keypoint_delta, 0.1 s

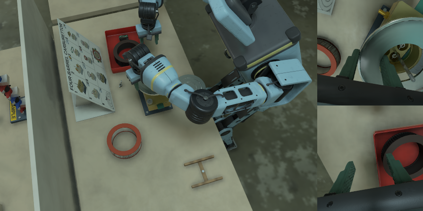R -52 1084 936, 0 100 0, -96 0 -30, 60. L -81 1059 676, 0 100 -1, 86 1 52, 40. Base. Camera 1236, -1 88 48, 100 1 0

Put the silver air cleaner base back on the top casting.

R500500500 L499507501489500495510500508 B500500500
